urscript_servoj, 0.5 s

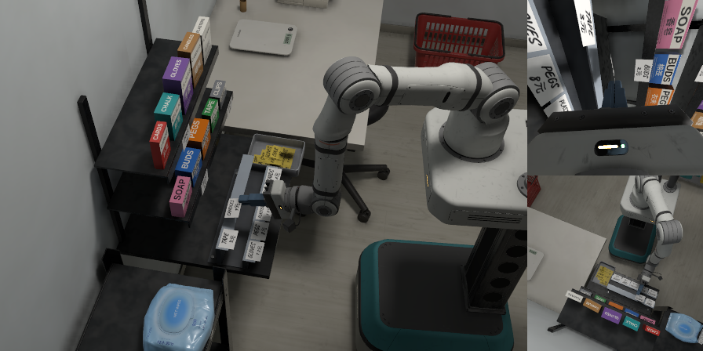R joints -26 64 117 33 -75 87, 636 151 104, 95 -12 -28, 28 3 96, 0. Torso joints 585. Camera 487 1201 1446, 6 -65 -76, -100 -9 0
servoj([-0.4554, 1.1169, 2.0504, 0.5795, -1.3132, 1.5198])
rq_move(255)
set_torso([0.585])

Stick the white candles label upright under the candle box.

servoj([-0.2635, 0.9560, 2.2048, 0.3694, -1.4814, 1.6520])
